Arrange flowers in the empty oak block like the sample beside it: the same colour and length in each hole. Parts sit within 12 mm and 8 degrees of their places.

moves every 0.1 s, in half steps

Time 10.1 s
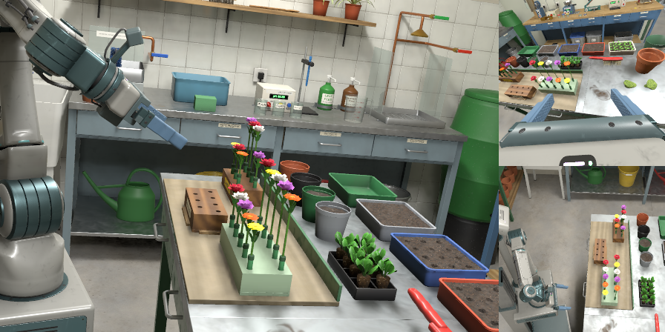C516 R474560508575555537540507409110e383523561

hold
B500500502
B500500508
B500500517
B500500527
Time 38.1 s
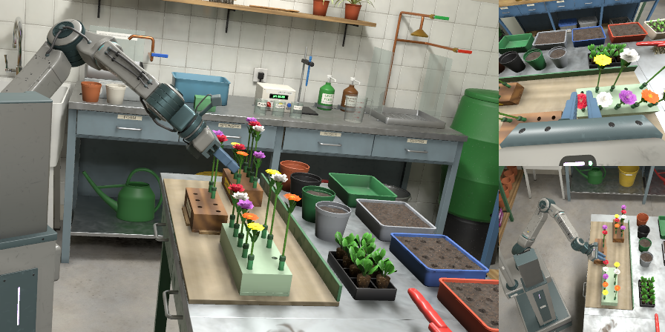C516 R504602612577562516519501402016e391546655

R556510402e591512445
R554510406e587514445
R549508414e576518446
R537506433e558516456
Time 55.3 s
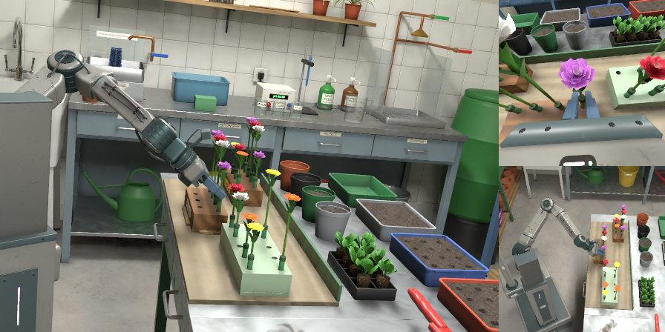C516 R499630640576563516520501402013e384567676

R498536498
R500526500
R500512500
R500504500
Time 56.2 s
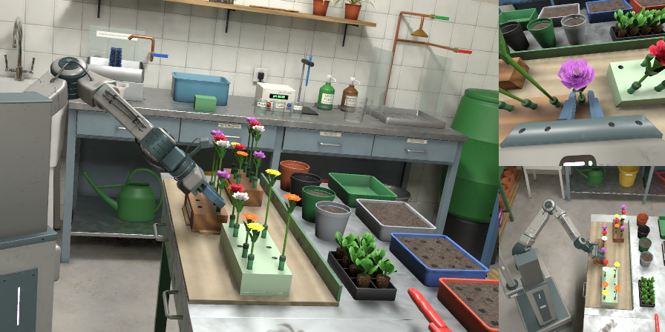C516 R499635640576563516520501402022e385572678

hold
hold
hold
R482484497
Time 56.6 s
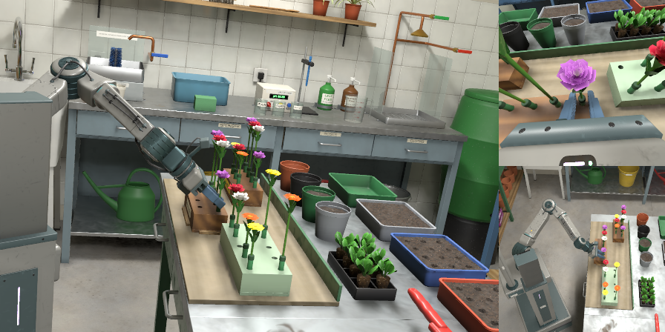C516 R499635640576563516520501402022e385572678

R465468491
R449454482e454462494
R448450470
R458452443
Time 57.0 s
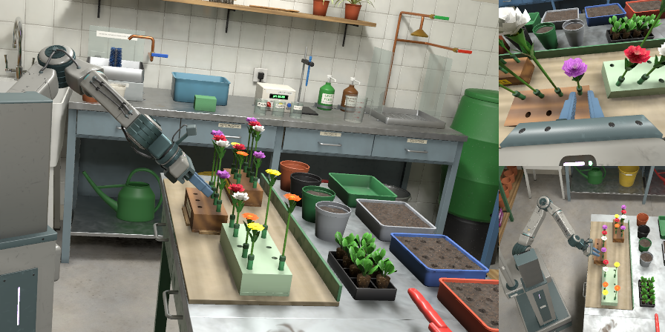C516 R489625635576563516520501402022e378565676

R473458414
R496474393e553470462
R515488391e580484458
R529500392e594490451
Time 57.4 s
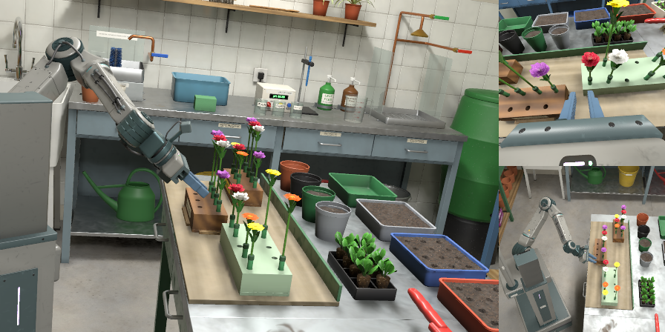C516 R489621614576563516519501402022e386558669

R535504390e599492444
R537506391e599498438
R537508393e596504431
R535508392e590508427
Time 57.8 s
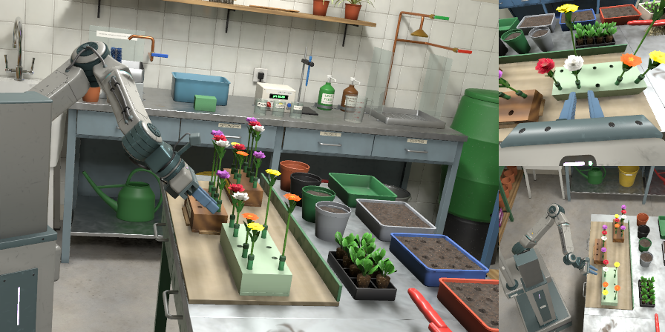C516 R496622592576563516520501402022e406557656

R535508392e586512425
R537506393e581514420
R535506392e575516418
R532506396500500498500e565518417
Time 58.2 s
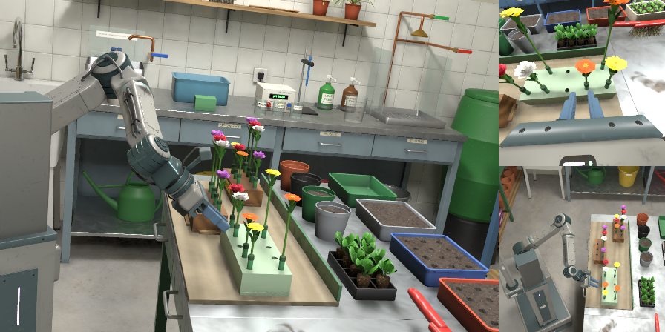C516 R503623569576563515520501402022e423560639

R530504404e554518422
R522502425e539516439
R514502451
R506502476
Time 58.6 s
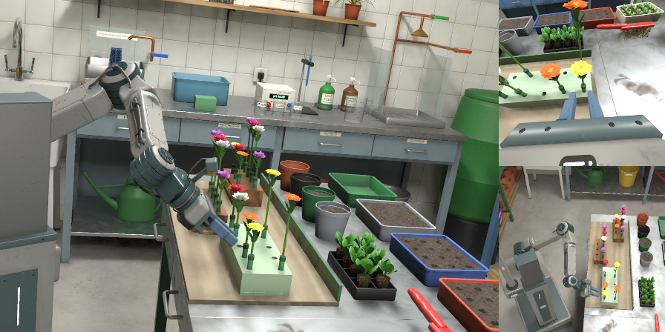C516 R507624555576563516520500402022e432563625

R503500492
hold
hold
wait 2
R514512503
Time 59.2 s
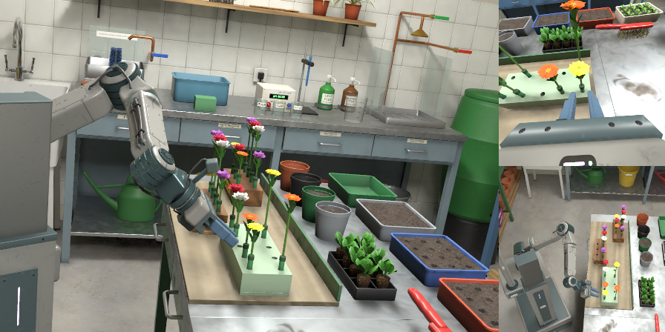C516 R507624555576563516520500402022e432563625

R530526506
R545540510
R549544512e524540502
R541536509
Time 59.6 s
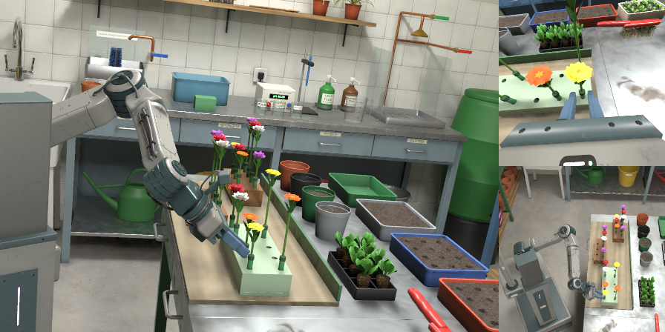C516 R514630557576563516520500402022e436569624

R530526506
R516512501
hold
hold
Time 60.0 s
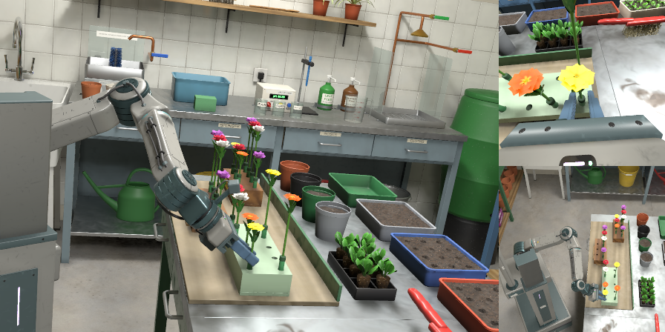C516 R520634557576563516520500402022e438572624

R498500502498500500490
hold
R500500500
hold
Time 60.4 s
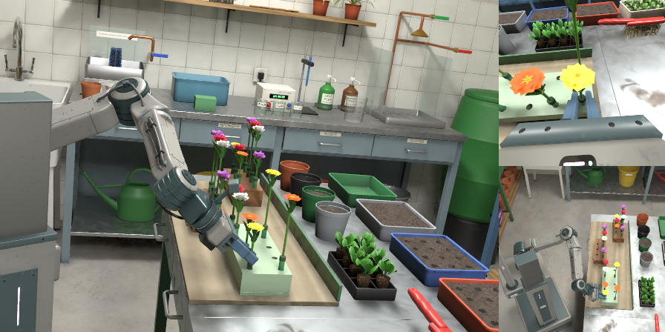C516 R520634558576563515520499402013e438572624

hold
hold
R500476500
R500452500
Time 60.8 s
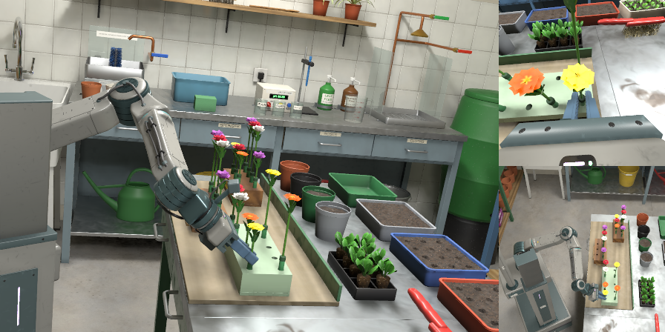C516 R520633558576563515520500402013e437571624

R500432500e482470503
R498428502e480470504
R485418507e471458510
R469408516e458446519
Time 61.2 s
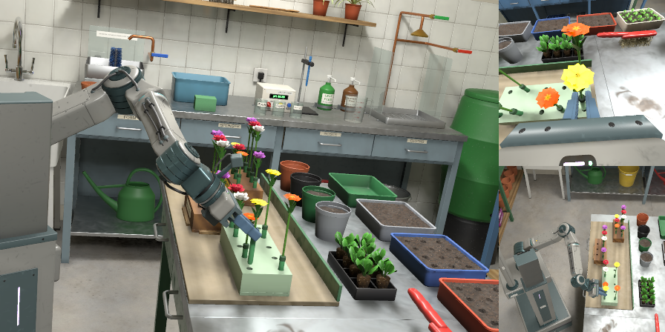C516 R519618558576563515520499402013e433564625

R449412538e443442540
R439428561e429446559
R435444581e420454572
R438458593e415466580
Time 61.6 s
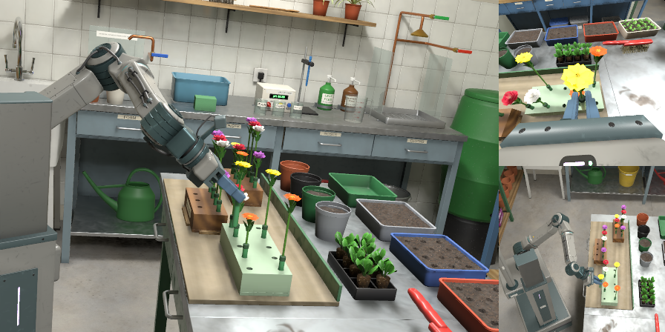C516 R509604567577563515519499402012e419553636

R442472602e411478583
R445482608e409488585
R449490610e409500583
R455494613e409510581
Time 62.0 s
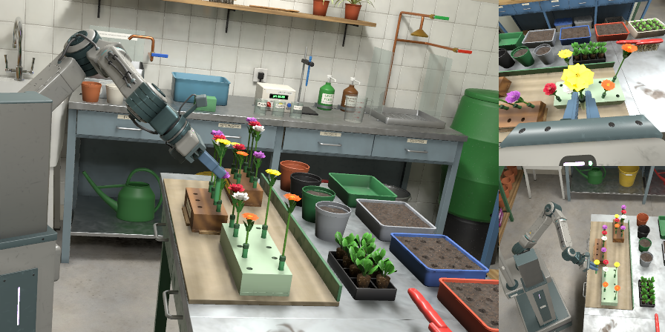C516 R496599590577563515519500402012e401550653

R459502613e410518577
R461506615e410526571
R465510614e412534567
R469514616e413540561
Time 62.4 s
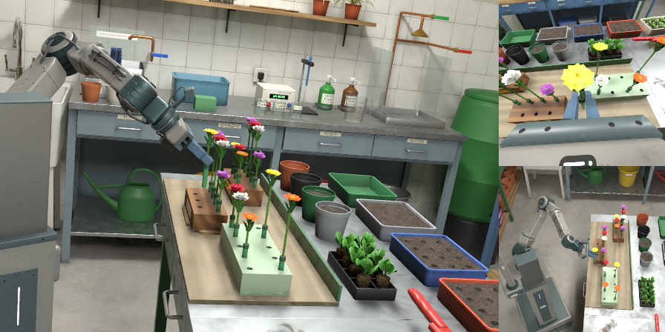C516 R488600614576563515519500402012e382555668

R473518616e415542556
R475522614e418546550
R477526613502500500500e424548542
R481532615e431550537
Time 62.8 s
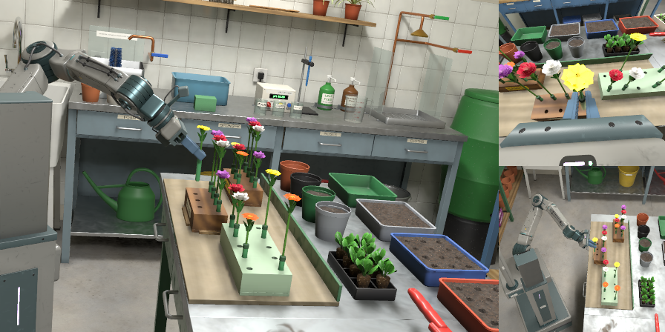C516 R483604638576563515519501402012e365565679

R487538613e439552531
R491544612e448554528
R498550602e462554525
R503556591
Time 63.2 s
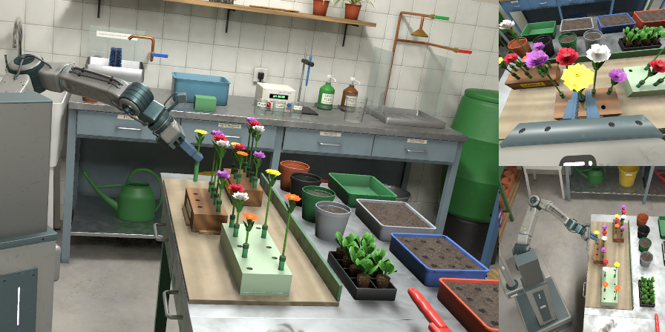C516 R481611658576563516519501402012e355576685

R505554561
R503542532
R501522510
hold
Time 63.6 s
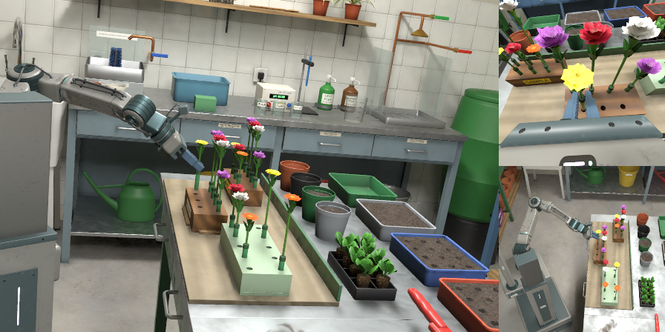C516 R482621670576563516519501402012e353582687

hold
R500500498
hold
R500508500
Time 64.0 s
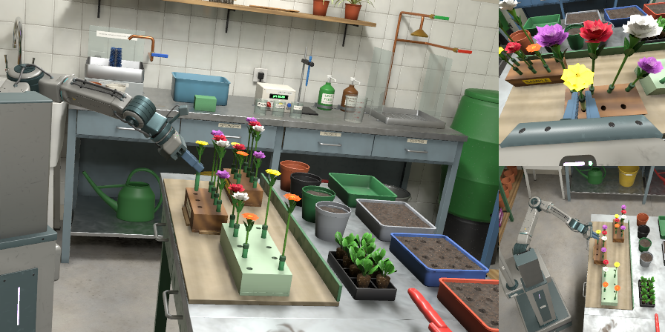C516 R482622669576563516520501402012e353582687

R500516500e504516504
R500520500
R500524500
R500534498
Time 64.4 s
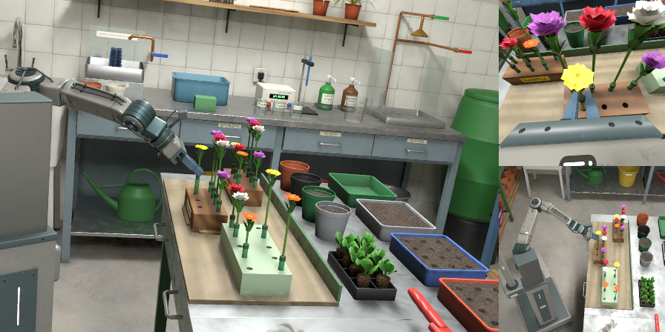C516 R482625670576563516520501402012e354584688

R500544500
R500542500e505532508
R498534500
R498520500
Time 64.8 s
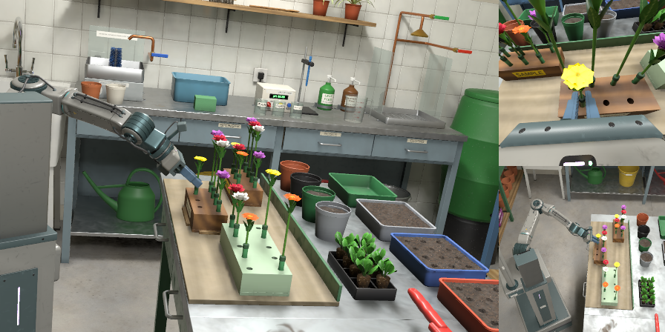C516 R482633670576563516520501402012e354590690

hold
hold
hold
R500500500500500500510
hold
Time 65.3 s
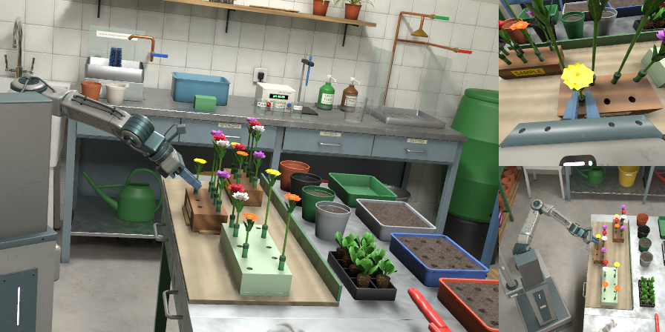C516 R482634670576563516520501402016e354591690

hold
hold
hold
hold
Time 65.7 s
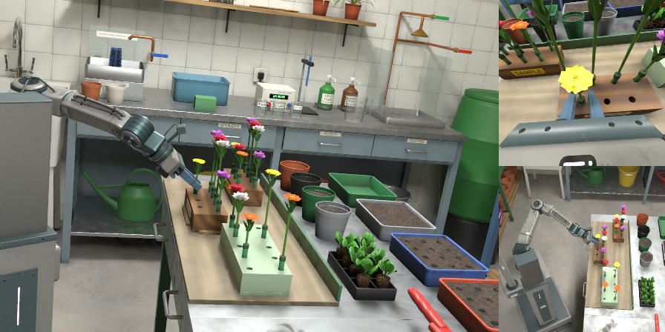C516 R482635670576563516520501402022e354591690

hold
R482484497
R465468491
R451454482e455468488
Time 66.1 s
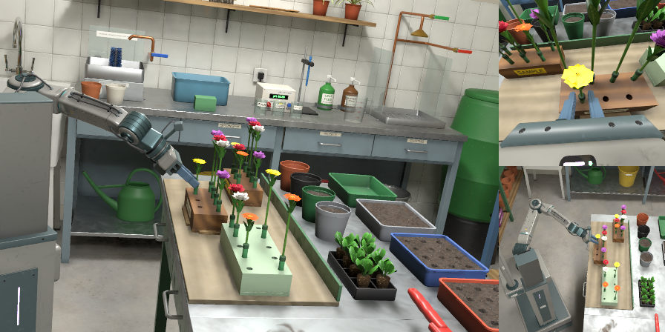C516 R478632669576563516520501402022e351588689

R452450470e457466487
R470454443e485462487
R493458415e523458488
R518474399e563464491
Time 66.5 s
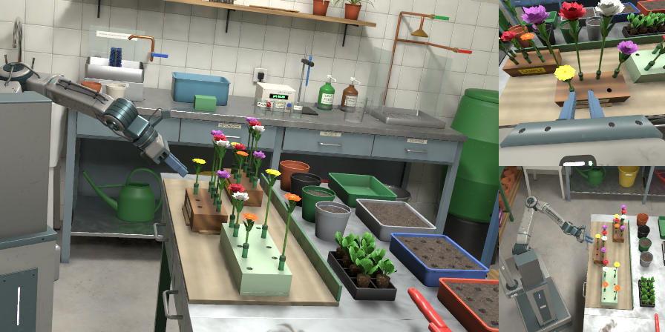C516 R472622658576563516520501402022e348580686

R536488397498500502500e591470491
R550500400e611480489
R558508400e620484483
R560510402e622486474
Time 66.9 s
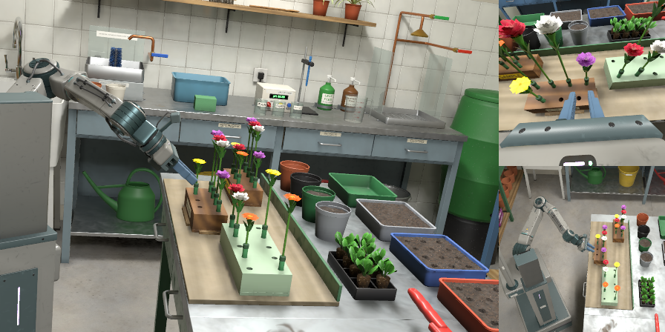C516 R481621637576563515520500402022e369575684

R560510404e621490465
R557510408e613494461
R555510414e604496458
R541506433e577498464
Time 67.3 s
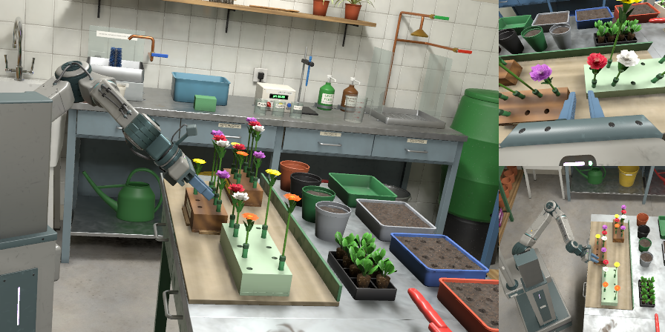C516 R493623618576563515520500402022e392574676

R528504456e550500474
R512500481
hold
hold
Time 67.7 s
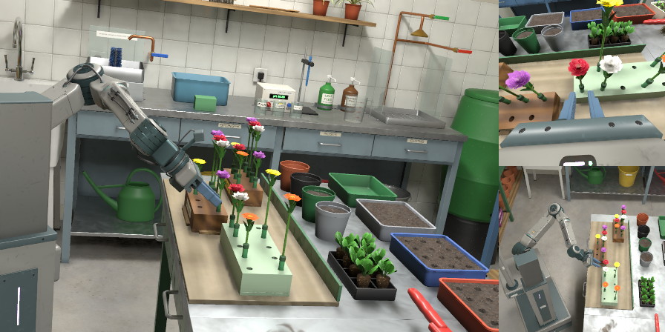C516 R496624612576563515520500402022e399574672

R500500500
R502502500
R514514503500500502500
R530528506
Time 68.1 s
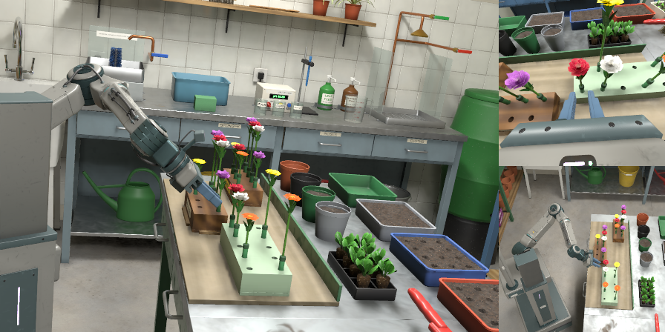C516 R497624612576563515520500402022e400574672

R543540509e530532498
R549544510e534538497
R541538509e528534496
R530528506
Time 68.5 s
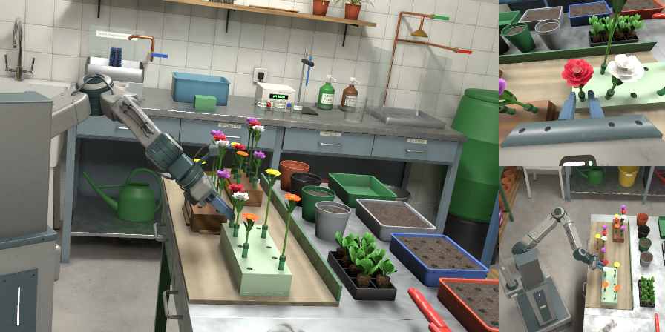C516 R507633614575564515520500402022e406581671

R514514505
hold
hold
R500498500500500500489
